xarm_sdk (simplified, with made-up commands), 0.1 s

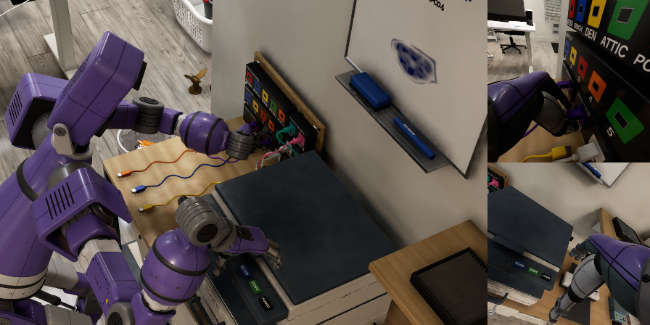R 340 -481 459, 0 0 -100, 100 0 0, 96, tips 15 -12 123, 21 106 124, 4 106 125, -13 107 122. L 693 182 86, 65 6 -76, 10 -100 0, 13, tips 14 -27 124, 15 -67 126, 6 -43 72, -10 -40 65. Base. Camera -61 -1308 1675, 30 64 -71, 92 -38 4
right.set_servo_cartesian([340.5, -481.4, 458.8, -179.9, 0.0, 90.0])
right.set_gripper_position(850)
right.move_thumb(14.9, -12.0, 123.1)
right.move_index(21.1, 105.6, 124.2)
right.move_middle(3.9, 106.3, 125.3)
right.move_ring(-12.5, 106.7, 121.6)
left.set_servo_cartesian([693.1, 182.5, 86.4, 179.9, -40.7, 5.6])
left.set_gripper_position(112)
left.move_thumb(14.4, -27.4, 124.5)
left.move_index(15.2, -67.1, 125.6)
left.move_middle(6.0, -43.0, 72.4)
left.move_ring(-9.8, -40.2, 65.4)
base.move(0.0, 0.0, 0.0)

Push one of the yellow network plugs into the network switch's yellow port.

left.set_servo_cartesian([692.4, 182.5, 87.4, 179.7, -40.5, 5.5])
left.set_gripper_position(119)
left.move_thumb(14.4, -26.9, 123.9)
left.move_index(15.3, -67.0, 125.3)
left.move_middle(5.8, -43.7, 73.7)
left.move_ring(-9.9, -40.5, 65.0)
